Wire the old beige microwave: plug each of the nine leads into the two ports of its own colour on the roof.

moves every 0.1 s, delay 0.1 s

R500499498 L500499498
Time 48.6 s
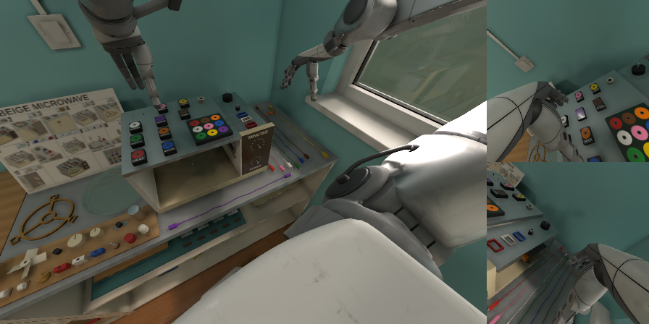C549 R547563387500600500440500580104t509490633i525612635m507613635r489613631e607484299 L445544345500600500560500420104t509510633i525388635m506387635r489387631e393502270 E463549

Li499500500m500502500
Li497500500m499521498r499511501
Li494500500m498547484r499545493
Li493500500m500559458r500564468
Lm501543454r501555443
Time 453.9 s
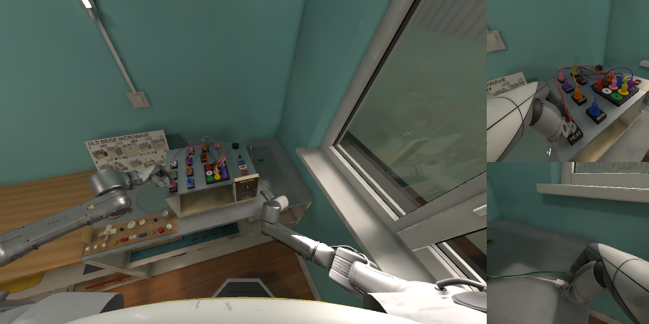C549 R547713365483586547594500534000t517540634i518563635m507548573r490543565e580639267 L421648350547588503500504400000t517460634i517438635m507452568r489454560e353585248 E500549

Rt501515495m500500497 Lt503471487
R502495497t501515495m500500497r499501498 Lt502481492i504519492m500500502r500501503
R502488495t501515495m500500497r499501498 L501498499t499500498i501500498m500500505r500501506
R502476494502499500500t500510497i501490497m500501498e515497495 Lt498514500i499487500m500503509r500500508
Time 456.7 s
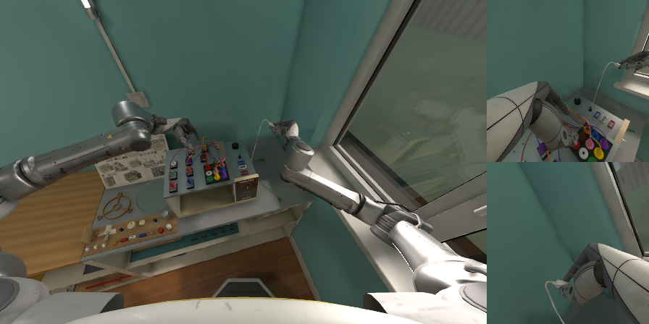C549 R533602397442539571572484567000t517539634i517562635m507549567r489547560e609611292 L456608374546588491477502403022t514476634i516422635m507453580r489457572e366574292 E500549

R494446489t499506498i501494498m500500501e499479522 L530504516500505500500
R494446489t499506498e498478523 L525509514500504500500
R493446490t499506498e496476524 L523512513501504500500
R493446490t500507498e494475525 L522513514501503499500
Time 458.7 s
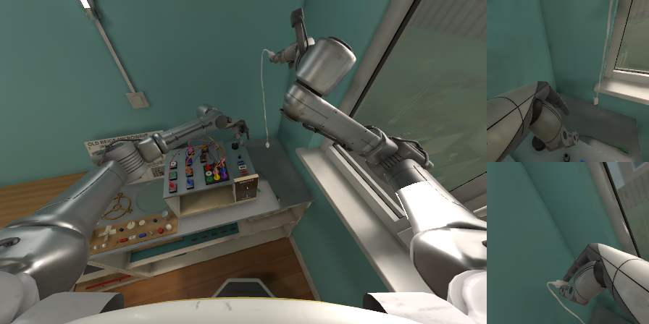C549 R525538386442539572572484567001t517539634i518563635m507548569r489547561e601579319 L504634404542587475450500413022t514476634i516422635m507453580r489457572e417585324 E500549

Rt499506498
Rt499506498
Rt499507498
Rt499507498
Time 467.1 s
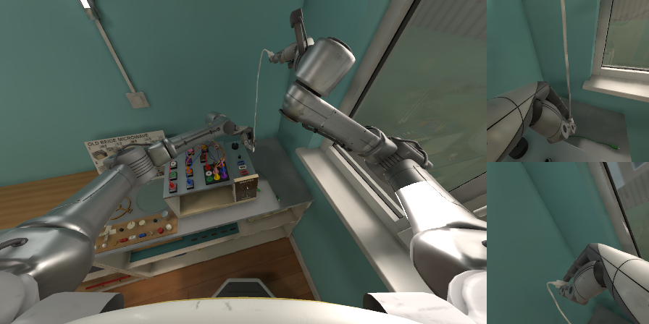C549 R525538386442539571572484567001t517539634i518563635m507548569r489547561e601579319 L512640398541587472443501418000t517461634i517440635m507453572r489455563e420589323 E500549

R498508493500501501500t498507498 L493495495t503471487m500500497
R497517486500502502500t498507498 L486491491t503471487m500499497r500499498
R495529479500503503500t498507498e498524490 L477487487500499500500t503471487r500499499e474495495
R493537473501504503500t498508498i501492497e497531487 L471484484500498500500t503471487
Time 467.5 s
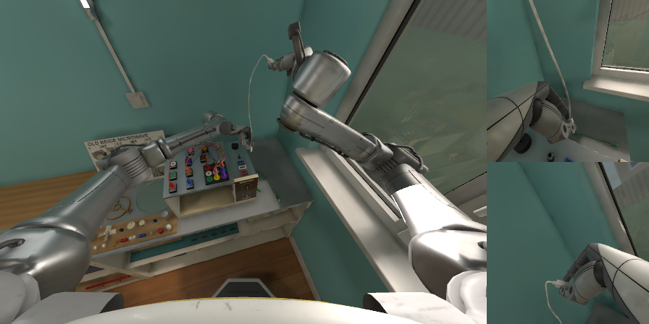C549 R524545381443537573574486565001t517539634i518563635m507548569r489547561e600585316 L506636395541587472443501418000t517461634i517440635m507452568r489454560e412588321 E500549

R492541471501504504500t499509497i502490496r500500499e495535484 L468482483t503471487
R492543470500504504500t499511497i502489496m500500499e493537481 L468481483500499500500t503471487
R492544470500504504500t499513496i502488496e492537479 L469482484499499500500t503471487
R493544471500504504500t499515495i501486495e488543474 L469485484499499500500t503471487
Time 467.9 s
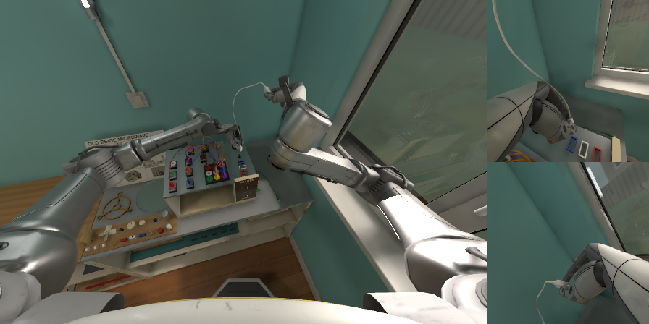C549 R521563369445533577579490561000t517539634i518562635m507548568r489547560e598601309 L493629389542587474445501416000t517461634i517440635m507452568r489454560e397585315 E500549

R493545471500504505500t500517494i502485494e478556463 L469488484499499500500t503471487
R493545470500504505500t499516494e470563450 L469494484499499500500t503471487
R493545469500505504500t500516494e473557445 L469499484500498501500t503471487
R493544470500505504500t499516494e484542448 L469501483t503471487
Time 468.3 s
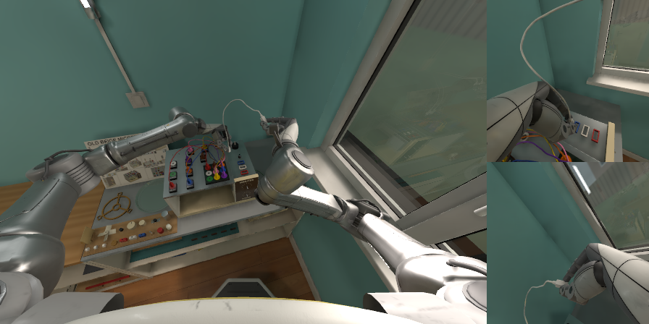C549 R519581357448530580583495555000t517539634i518562635m507548568r489547560e588625290 L480626382542587475448500415000t517461634i517440635m507452568r489454560e385583308 E500549

R493544472500504504500t500516494e487536446 L470502483500499500500t503471487
R492545476499504503500t499513496i501487496e488529450 L471503484499499500500t503471487
R489545483497503501500t499512496i501489496e491519464 L472503486t503471487
R485545491494502498500t498506498i500494498e491511479 L476502488500499500500t503471487
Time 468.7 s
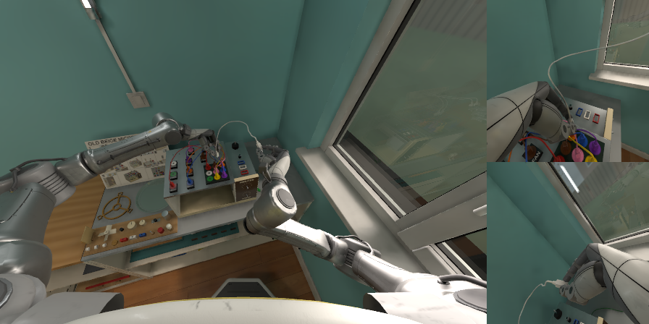C549 R515601348452529583586499550000t517539634i517562635m507548568r489547560e583637271 L467628377542587475449500414000t517461634i517440635m507452568r489454560e375581300 E500549

R482545498491500495500t498507498e488507489 L483503490t502471487
R480544501490500494500t499509497i502492497e486505495 L490501494t502471487
R481543502490500495500t499511497i502490497e485504498 L496500497499500501500t502471487
R484537501491500496500t499513496i502488496e486503499 Lt502471487
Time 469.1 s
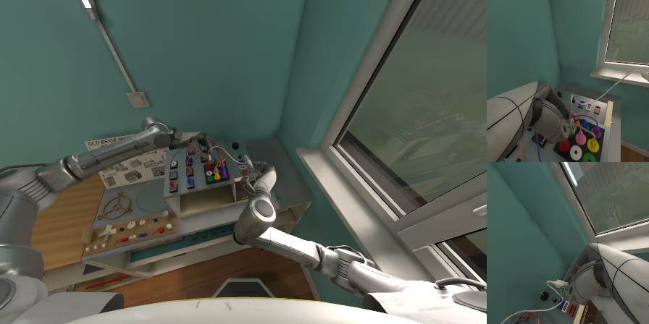C549 R507621348455543578587499550001t517538634i518562635m507548568r489547560e577640267 L461629374542587476450500413000t517461634i517440635m507452568r489454560e371580296 E500549

R489526500493500496500t499514495i501487495 Lt502471487
R494515500t499515495i502485494 Lt502471487
R498505499498499499500t499514496i502487495 Lt502471487
Rt498508497i501492497 Lt502471487
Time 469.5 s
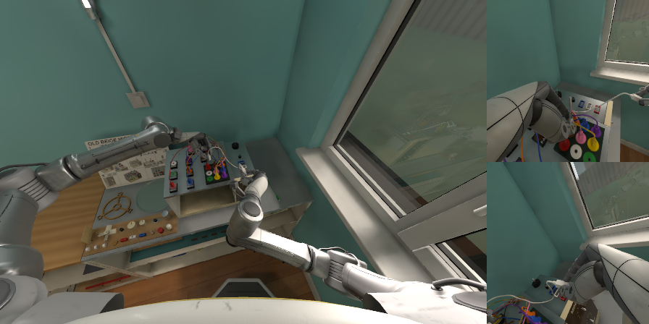C549 R503629348457550575586499550000t517539634i517562635m507548568r489547560e574640266 L462629374542587475450500414000t517461634i517440635m507452568r489454560e371580296 E500549

Rt498507498i501494498 Lt502471487
R502499499t498507498 Lt502471487
Rt498507498m500500501 Lt502471487
Rt498508498 Lt502471487
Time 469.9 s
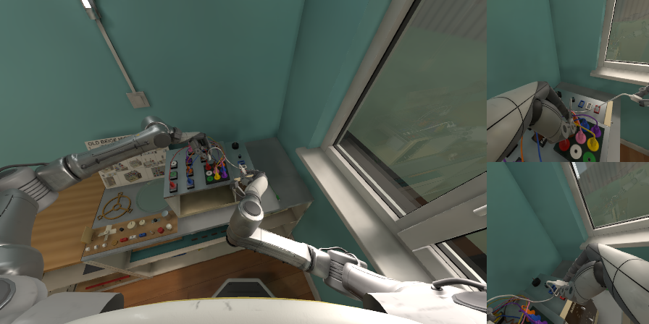C549 R503629348457550575586500550001t516538634i517562635m507548568r489547560e574640266 L461629374542587475450500414000t517461634i517440635m507452568r489454560e371580296 E500549

R502499499t498508498r500500501 L503499499t502471487
Rt498508498 Lt502471487
Rt498508498 Lt502471487
Rt498507498 Lt502471487
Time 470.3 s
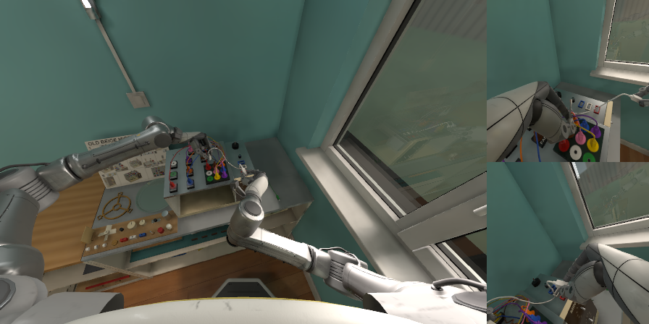C549 R503629348457550575586500550001t516538635i517562635m507548568r489547561e575640266 L462629374542587475450500414000t517461634i517440635m507452568r489454560e372580296 E500549

Rt498507498 Lt502471487
Rt498507498 L501499498t502471487
Rt498508498 L499501496501500500500t502471487
Rt498508498 L498505493t502471487
Rt498508498 L496512490502500499500t502471487
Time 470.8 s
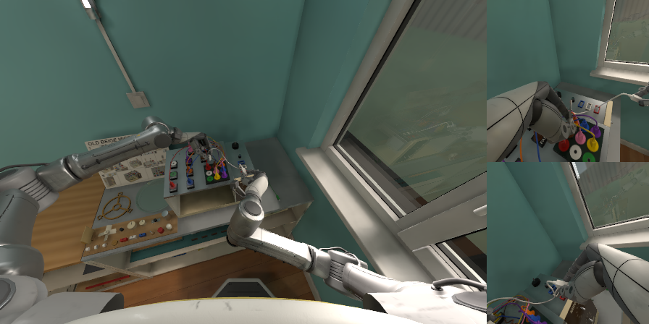C549 R503629348457550575586500550001t516538635i517562635m507548568r489547561e574640266 L461629373542588476450500414000t517461634i517440635m507452568r489454560e371581295 E500549

Rt498508497 L494519488502500499500t502471487
Rt498507497 L494524489502500499500t502471487
Rt498507497 L497525493t502471487
R502500499t498507498 L499522496t502471487
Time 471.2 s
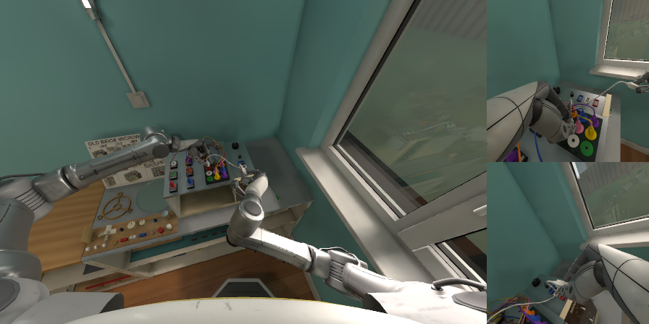C549 R503629349457550575586500550001t517538634i517562635m507548568r489547561e575640266 L459638369543587478450503414000t517461634i517440635m507452568r489454560e369586290 E500549

Rt498507498 L501518498t502471487
Rt498507498 L502513499t502471487
Rt498508498 L501510498t503470487i506530485
Rt498508498 L500507498t503470487
